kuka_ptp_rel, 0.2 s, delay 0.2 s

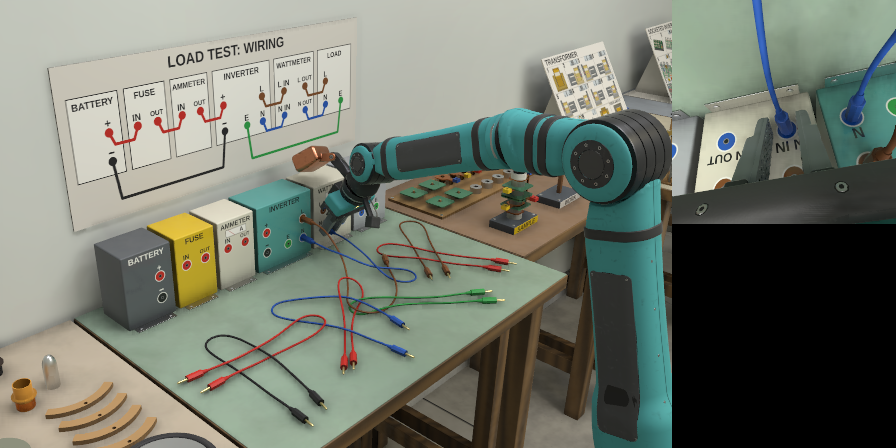R joints 26 9 103 9 34 -15, 778 -328 51, 54 -16 -83, 29 96 0, 24. Camera 106 1005 742, 40 -82 -42, -90 -44 0

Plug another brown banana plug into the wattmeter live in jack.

PTP_REL {A1 -0.11, A2 -2.50, A3 -0.45, A4 -2.93, A5 3.09, A6 4.56}
